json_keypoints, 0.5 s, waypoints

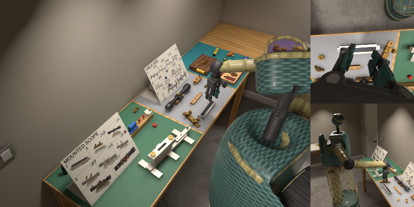R 677 -491 162, -1 0 -100, 3 100 0, 47. Base. Camera -196 679 1347, 59 -46 -66, -61 -79 1
{"arm": {"points": [678.2, -491.6, 282.2, 675.8, -524.4, 162.1, 678.0, -457.7, 162.3]}, "base": [0.0, 0.0, 0.000]}

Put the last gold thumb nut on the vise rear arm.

{"arm": {"points": [776.9, -649.6, 246.5, 774.4, -683.4, 126.6, 776.0, -616.7, 126.4]}}
